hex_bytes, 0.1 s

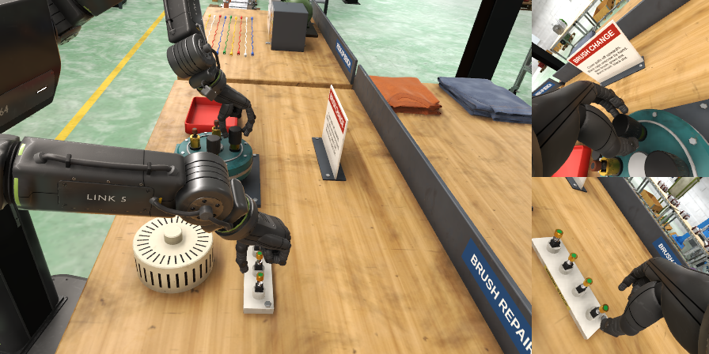R 26 461 440, 0 100 0, 91 0 42, 30, tips 13 10 105, 12 69 105, 5 37 62, -9 33 56, -18 33 50. L -40 421 797, -1 100 1, -88 0 -48, 36, tips 13 -15 104, 22 -62 105, 5 -65 105, -9 -35 50, -18 -33 45. Base. Camera 1435, 4 56 83, 100 -7 0

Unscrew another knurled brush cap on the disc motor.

8068057FF8008008009E48008008008008008008008008008008008008008008007FD7FB7FA7FF802A9C8D6800800800800800800800800800801805817800800800800800800
